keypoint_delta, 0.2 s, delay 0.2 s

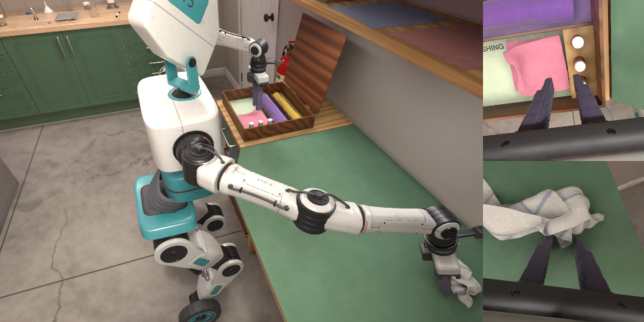R 557 796 397, 38 92 -8, -21 0 -98, 36. L 64 680 1169, 0 100 0, 31 0 -95, 33. Base. Camera 812, -1 66 75, 100 1 0

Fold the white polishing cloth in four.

R500502500497500488502500511 L500500500 B500500500
